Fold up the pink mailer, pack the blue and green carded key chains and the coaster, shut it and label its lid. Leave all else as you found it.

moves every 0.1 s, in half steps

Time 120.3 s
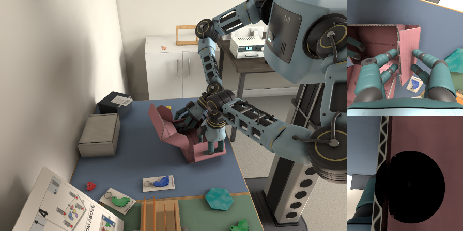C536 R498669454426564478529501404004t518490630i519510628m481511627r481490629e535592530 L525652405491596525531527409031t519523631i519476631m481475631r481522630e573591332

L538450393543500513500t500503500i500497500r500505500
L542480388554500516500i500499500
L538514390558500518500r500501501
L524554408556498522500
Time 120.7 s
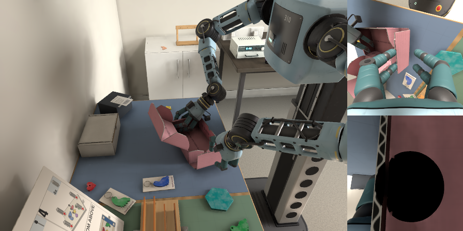C536 R498669454426564478529501404004t518490630i519510628m481511627r481490629e535592530 L532650389485584553527555421034t519525631i519475631m481475631r481525631e592569320

L506590440551496523500
L490606487542494519500
L480598536530496515500
L474570569519498507500
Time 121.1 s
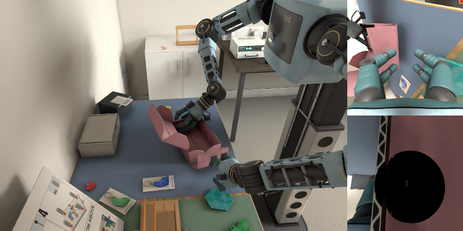C536 R498669454426564478529501404004t518490630i519510628m481511627r481490629e535592530 L530664387476567570522574436034t519525631i519475631m481475631r481525631e593574321

L473540587
L476516580
L482498558
L487486541e480500503
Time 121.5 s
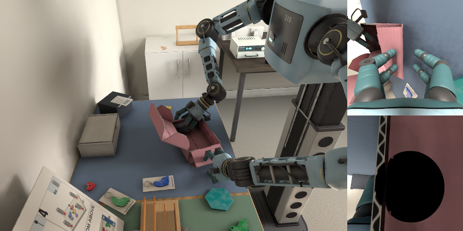C536 R498669454426564478529501404004t518490630i519510628m481511627r481490629e535592530 L527667397475565572521576439034t519525631i519475631m481476630r481525631e590583324

L491474531m500498501
L490464530
L489456528m500499501
L489458532
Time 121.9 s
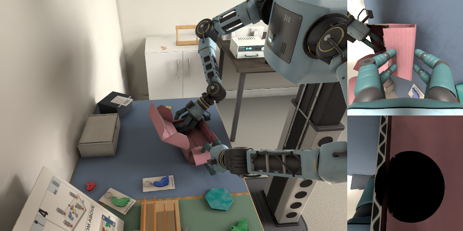C536 R498669454426564478529501404004t518490630i519510628m481511627r481490629e535592530 L525661402476566571521575438034t519525631i519475631m481474631r481525632e587581324

L486464539
L485474544
L484484547r500499499
L487494543492500502500m500501499
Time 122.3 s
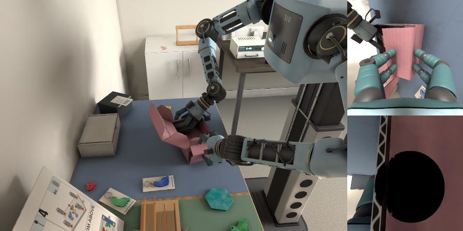C536 R498669454426564478529501404004t518490630i519510628m481511627r481490629e535592530 L523657408476566571521575438035t519525631i519475631m481474632r481526631e585581324

L488500538474500507500
L489502532455498511500t500500501
L486504527439496516500
L480510521425488522500
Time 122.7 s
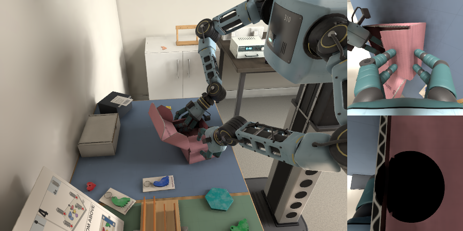C536 R498669454426564478529501404004t518490630i519510628m481511627r481490629e535592530 L522658413473580554518559421035t519525632i519474631m481475631r481525631e580584326

L473514514417480532500
L470516509413474541500i500501500
L473512505426474540500e449582578
L482506504452480529500
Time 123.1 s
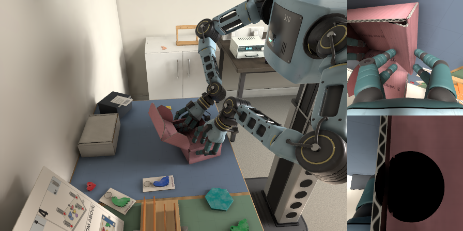C536 R498669454426564478529501404004t518490630i519510628m481511627r481490629e535592530 L518661414452587512520524405035t519525632i519474631m481475631r481525631e572597336

Lt500500499
hold
Lt500499499
L500502500497500499500r500499500
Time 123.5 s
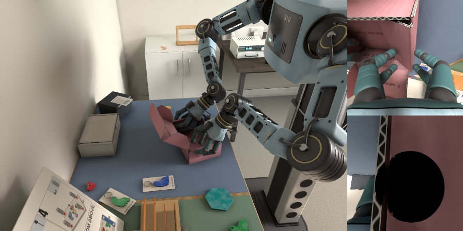C536 R498669454426564478529501404004t518490630i519510628m481511627r481490629e535592530 L517661414448585505522519404035t519526631i519474631m481475631r481525631e570600340

Li500502500r500499501
hold
L498502501498500501500t500501500i500501500m500504500r500500501
L495506499488496514500i500499500m500511500
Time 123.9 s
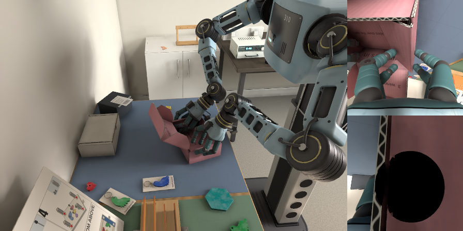C536 R498669454426564478529501404004t518490630i519510628m481511627r481490629e535592530 L517661414448585504522518404035t519526631i519475631m481477631r481526632e570600340

L489512497474492530500m500511500r500500499
L487516494466486540500t500498500i500504500m500501500r500494499
L487516494463484543500t500494499i500510498m500502498r500489497
L490514495467484539500i500510498r500489497
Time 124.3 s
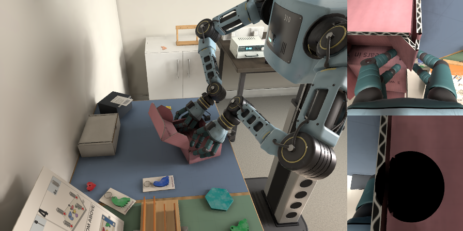C536 R498669454426564478529501404004t518490630i519510628m481511627r481490629e535592530 L515663412432572486526506404029t519523630i519478631m481483630r481522631e569606346

L491512494473484533500t500493499i500512497m500506498r500488497
L494510494481488523500t500494499i500511497m500506498r500489497
L496508493489494516500t500494499i500511497m500507498r500488497
L495508491t500495499i500512497m500506498r500488497
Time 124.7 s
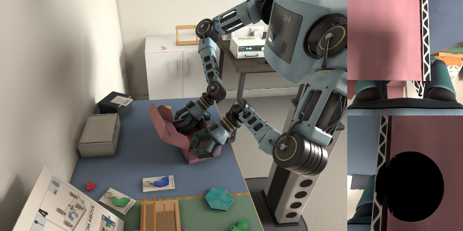C536 R498669454426564478529501404004t518490630i519511628m481511627r481490629e535592530 L514664411425561475532500405019t519517629i519482630m481490628r481516630e569611352

L494508490i500513496m500505498r500488496
L494510490
Li500512496r500490496
L493512493m500501500
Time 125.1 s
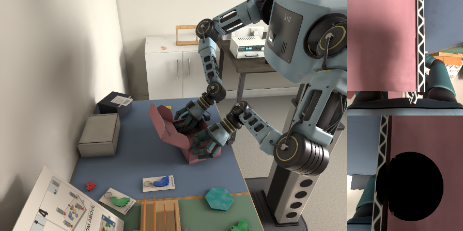C536 R498669454426564478529501404004t518490630i519511628m481511627r481490629e535592530 L514664411424560475532501405017t519515629i519482629m481493627r481514629e570611352

L493514493
L494514494i500512497r500492497
L494514494i500511497
hold
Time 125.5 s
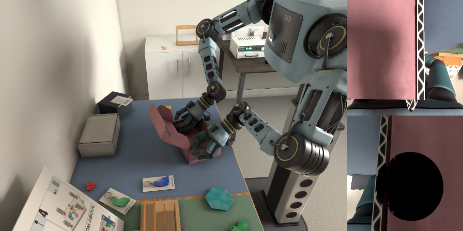C536 R498669454426564478529501404004t518490630i519511628m481511627r481490629e535592530 L514665411424559475532501405016t519515629i519483629m481492627r481514629e570611352

Lm500502499
hold
hold
L494506494t500497499i500513496m500505498r500489496
L494504494t500494497i500518494m500509496r500485494
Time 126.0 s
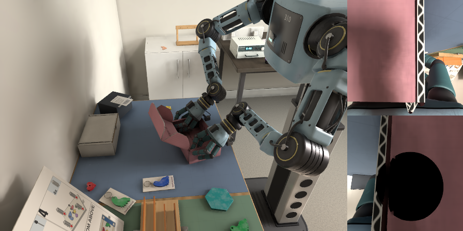C536 R498669454426564478529501404004t518490630i519511628m481511627r481490629e535592530 L514665411424559475532501405015t519515629i519484629m481493627r481514629e570611352

L494506494t500493497r500484493
L494508494
L494512494i500517493
L494516494m500509495
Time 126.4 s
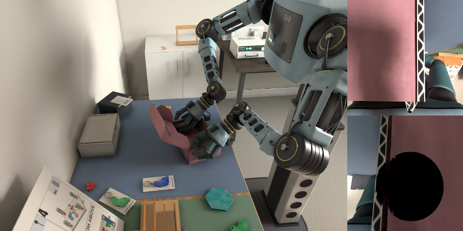C536 R498669454426564478529501404004t518490630i519511628m481511627r481490629e535592530 L514665410424559475532501405013t519514628i519485629m481493626r481514629e570611352

L494520494
L495524496
L495526496i500516494m500508497
L495526496
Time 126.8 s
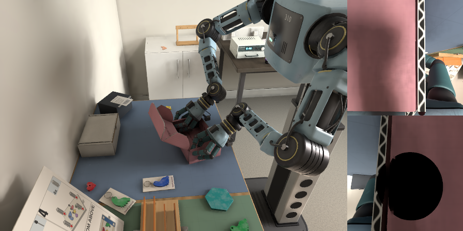C536 R498669454426564478529501404004t518490630i519511628m481511627r481490629e535592530 L514666410423559475532501405011t518514628i519487628m481493626r481513629e570611353

L495526496
L495526496
L495528496
L495528496
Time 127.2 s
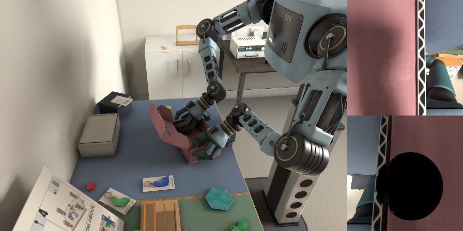C536 R498669454426564478529501404004t518490630i519511628m481511627r481490629e535592530 L514667410423559474532500405006t518513628i519491627m481493626r481513628e570612353

L495530496
L496530498i500508497
hold
hold
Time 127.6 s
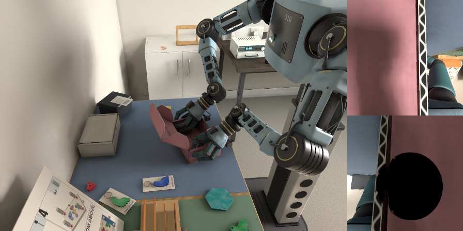C536 R498669454426564478529501404004t518490630i519511628m481511627r481490629e535592530 L514668410425561474533500405005t518513628i519493626m481493627r481513628e570612353

hold
hold
hold
hold
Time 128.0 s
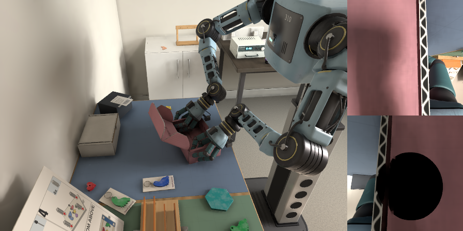C536 R498669454426564478529501404004t518490630i519511628m481511627r481490629e535592530 L514668410425561474533500406005t518514628i519493627m481493627r481513628e570612353

R503512501t501506498i500496498m500496498r500504498 L495516496t500497499i500504498m500504498r500492497
R503504501t499500500i500499500m500499500r500501500 L495508496t500501500i500501500m500501500r500501500
R504498502t500498500i500502500m500502500r500498500 L496504498t500502500i500498500m500498500r500502500e495496496
R507496503496498509500t500496500i500504500m500504500r500496500 L499502498t500504500i500496500m500496500r500503500
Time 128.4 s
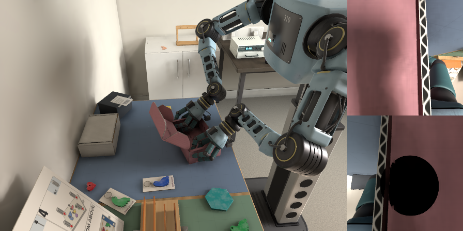C536 R498669454426564478529500404007t517488630i519512628m481512628r481489629e535592530 L514668410425561474532500405007t518515628i519492627m481492627r481515629e570612353

R511492503496496509500t501489500i500510501m500510501r500490501 L503496498t500504500i500495500m500495500r500503500
R514490503t501488500i500511502m500511502r500489501 L508492498
R511490503497496507500t501492501i500508503m500507503r500491502 Lt500502501i500493502m500493502r500503501
Rm500504502 L506496499t500503502i500491503m500491503r500504501
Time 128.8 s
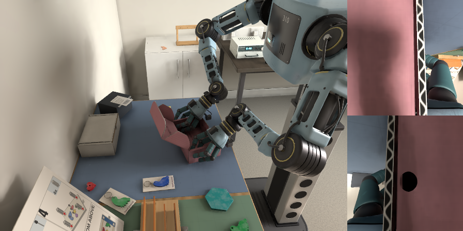C536 R500667455425561476531500405028t519477630i519522630m481522629r481479630e536592532 L514667410425561475532500405016t518519628i519487627m481487627r481518629e569611352

R504498500t500499501i500502501 Lt500504502i500491503m500491503r500505502
Li500493503m500493503
Ri500501500r500499500 Lt500502501m500495502r500503501
Rm500501501 Li500497501
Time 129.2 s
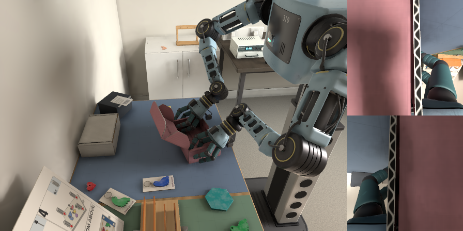C536 R500667455424560475532500405032t519476631i519524631m481524631r481476631e536592532 L515667410424560475532500405030t518523631i519477631m481477631r481523631e570611352

hold
Lt500501500
R503500501 L504502500
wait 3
L503500501
hold
hold
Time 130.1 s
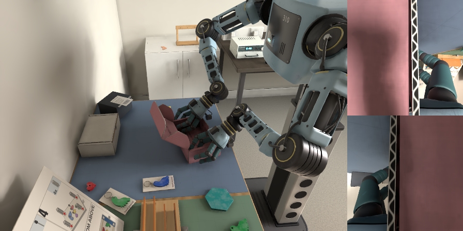C536 R500667455424560475532500405032t519476631i519524631m481524631r481476631e536592532 L515667410424560475532500405032t518524631i519476631m481476631r481523631e570611352

R507446503508500479500 L505448501508498479500t500512500i500488500m500487500r500513500
R511394507517500455500e467402527 L513398502515498456500t500519500i500480500m500480500r500520500
R518360510522500433500 L518364503522500435500
R524364520524500424500 L527374498524504427500
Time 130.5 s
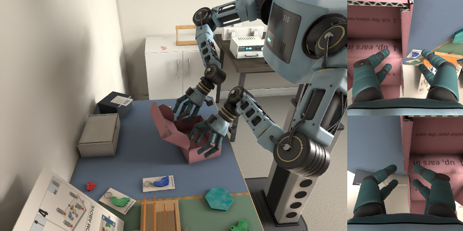C536 R501653456440578481531500405032t519476631i519524631m481524631r481476631e533581536 L517653410441578479533500406066t518542631i519459631m481459631r481540631e568607348

R524396555521506426500 L535420469520508434500
R520428598515512437500 L539470434516510446500r500502500
R514458639510518447500 L528516396509508464500
R510474663508522455500 L511542372505504481500
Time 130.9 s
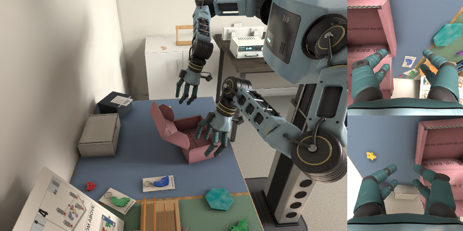C536 R505642472469595491525499403032t519476631i519524631m481524631r481476631e535567546 L522649400465593489528499404070t518543631i519457631m481457631r481543631e571598338

R507482674507524458500 L487552356
R505486677508524460500 L469548353
R503488678508524460500e585476570 L446526365500504493500
R505490670508522460500 L425500381503508482500
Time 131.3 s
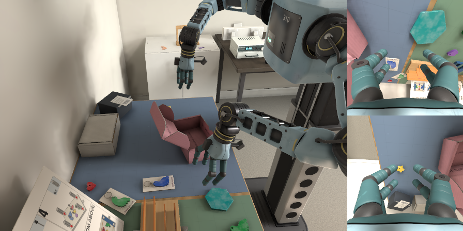C536 R506640500490599498512499401032t519476631i519524631m481524631r481476631e550562561 L517656377468594490527499404070t518543631i519456631m481457631r481543631e582586326

R505492623506518471500 L401468410505516469500
R503496571 L384448440508520460500
L374450481510522459500e391518552
L372468517510520463500
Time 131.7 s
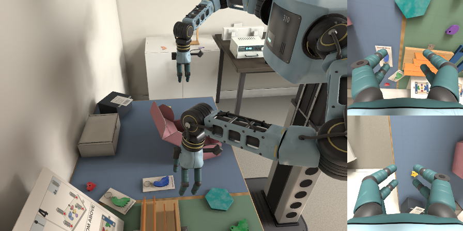C536 R506639512500600500506500400032t519476631i519524631m481524631r481476631e556561565 L499650368488599497517499401070t518543631i519456631m481457631r481543631e573584328

R502498503502500499500 L372496555508514474500
L377522579503510482500
L393546586501506490500
L414558578499506494500
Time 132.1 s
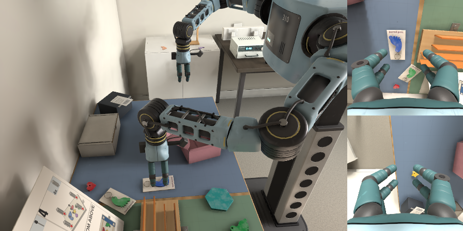C536 R506639512500600500506500400032t519476631i519524631m481524631r481476631e556561565 L479653379499600501511501401070t518543631i519456631m481457631r481543631e552589346

L445548552
R503500498
hold
hold
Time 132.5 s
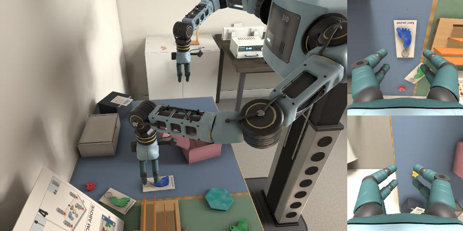C536 R506639512500600500506500400032t519476631i519524631m481524631r481476631e556561565 L474658384500600500509500400070t518543631i519456631m481457631r481543631e545591356

hold
hold
hold
L500532500t500494500i500505500m500505500r500495500
L500564500500498500500
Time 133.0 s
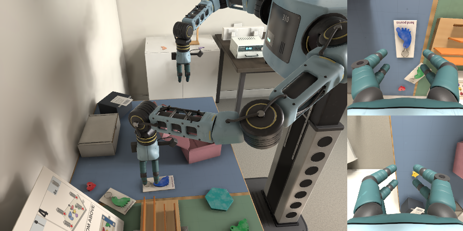C536 R506639512500600500506500400032t519476631i519524631m481524631r481476631e556561565 L474659384500600500510500400069t518542631i519457631m481457631r481543631e545591357

L501582502i500505500r500495500
L503576501t500495500i500505500m500505500r500495500
L503556501t500495500i500505500m500505500r500495500
L504536500t500495500i500505500m500505500r500495500
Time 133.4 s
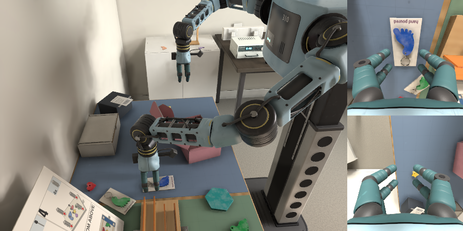C536 R506639512500600500506500400032t519476631i519524631m481524631r481476631e556561565 L474671384500600500510500401055t518535631i519463631m481463631r481537631e544595362

L503518501t500495500i500505500m500505500r500495500
Lt500495500i500505500m500505500r500495500
L502502499t500495500i500505500m500505500r500499500
Li500501500m500500499
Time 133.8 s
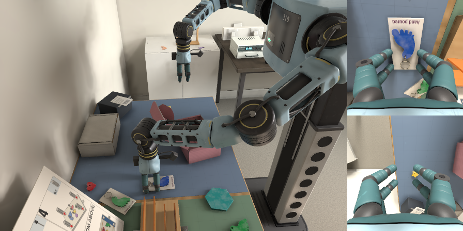C536 R506639512500600500506500400032t519476631i519524631m481524631r481476631e556561565 L474673384500600499510499401047t518531631i519467631m481467631r481533631e544595363

Lt500495500i500499500r500501500
hold
Lt500495500
Lt500495500m500500501
Lt500496499i500506499m500506500r500494499
Lt500495499i500510499m500510499r500490499
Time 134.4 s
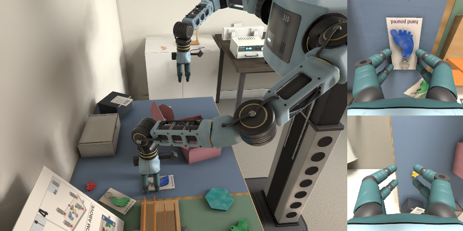C536 R506639512500600500506500400032t519476631i519524631m481524631r481476631e556561565 L474673384500600499510499401046t518528631i519466631m481467631r481531631e544595363

Lr500491499
L502502499t500494499i500510499m500510499r500492499
L502498499t500493499i500509499m500508499r500493499
L502492499t500493499i500509499m500508499r500492499
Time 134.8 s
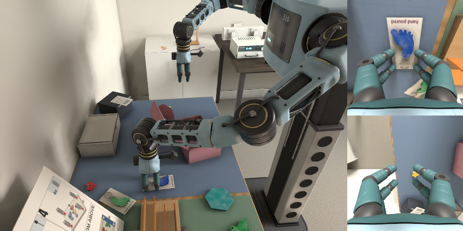C536 R506639512500600500506500400032t519476631i519524631m481524631r481476631e556561565 L474673384500600500510500401038t518526631i519472631m481472630r481526630e544595363

L502476499t500492498i500510498m500510498r500491498
L502454499t500491498i500512497m500512497r500490497
L503424498i500513497m500513497r500488497
L504410500t500490497i500514496m500514496
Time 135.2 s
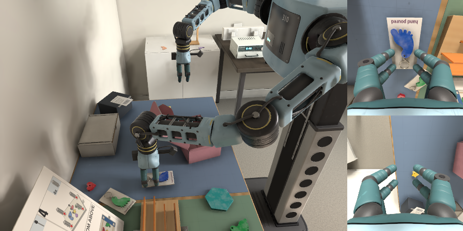C536 R506639512500600500506500400032t519476631i519524631m481524631r481476631e556561565 L474665384500600500510500401038t518526631i519472631m481472631r481526630e545594360

L504426500
hold
L502482499
hold
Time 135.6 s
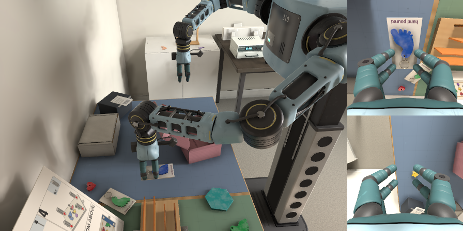C536 R506639512500600500506500400032t519476631i519524631m481524631r481476631e556561565 L474658384500600500510500401038t518526631i519472631m481472631r481526630e545591357

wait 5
L502498499
hold
hold
L551486483500498500500e532496448
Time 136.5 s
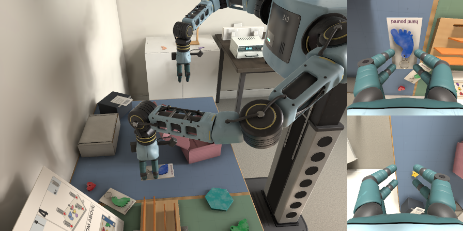C536 R506639512500600500506500400032t519476631i519524631m481524631r481476631e556561565 L474658384500600500510500401038t518526631i519472631m481472631r481526630e545591357

L598474468500496500500
L639466455500494500500
L654464460502494499500
L651468483502492499500
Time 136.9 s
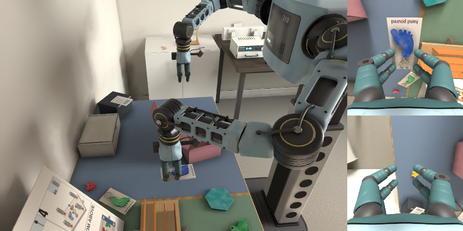C536 R506639512500600500506500400032t519476631i519524631m481524631r481476631e556561566 L494653378499600500514500401038t518526631i519472631m481472631r481526630e558590341

L643474511501490497500
L631482549501488497500
L619490580501486497500
L600496606502486496500
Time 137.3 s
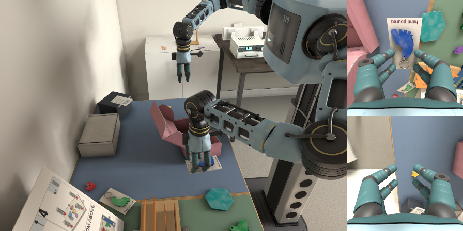C536 R506639512500600500506500400032t519476631i519524631m481524631r481476631e556561565 L514650386499600499520500402038t518526631i519472631m481472631r481526630e569588332

L575502623501486497500
L539506633501486497500
L505512640502488499500
L474516642502490499500
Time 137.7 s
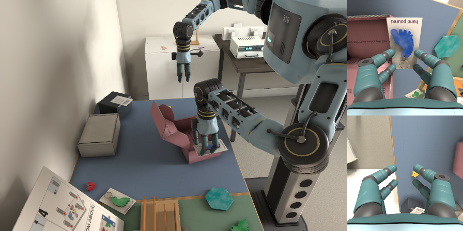C536 R506639512500600500506500400032t519476631i519524631m481524631r481476631e556561565 L520652407500600500527500404038t518526631i519472631m481472631r481526630e563596341

L457522636
L455538614500496500500
L464556587501496502500
L478580553
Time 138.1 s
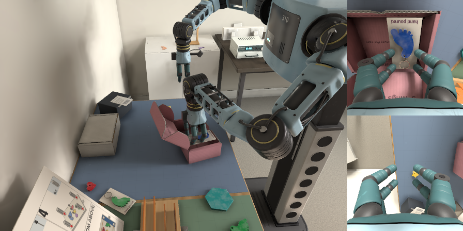C536 R506639513500600500506500400032t519476631i519524631m481524631r481476631e556561565 L513658425501600499530499405038t518526631i519472631m481472631r481526630e553603358

L490592525e500520535
L497582507
L501558497
L501532495
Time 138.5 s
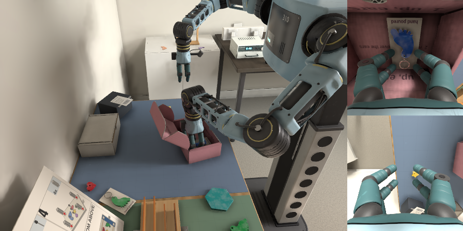C536 R506639512500600500506500400032t519476631i519524631m481524631r481476631e556561565 L512670427500600500531500405038t518526631i519472631m481472631r481526630e553605363

hold
hold
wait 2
L502498499m500514497
L502496499t500497499i500507498m500507498r500495498
